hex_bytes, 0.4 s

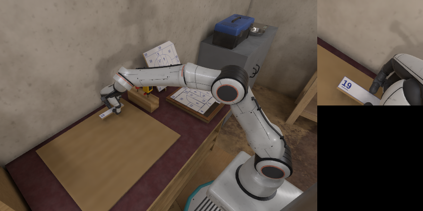R -244 692 718, 0 100 -1, -72 1 70, 10, tips 25 45 154, 25 89 156, 9 63 90, -14 59 80, -31 59 73. Base. Camera 744, 1 67 74, 100 -1 0

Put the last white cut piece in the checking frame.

6194506578078157E6FFF800800800800800800800800800800800800800800800800800800
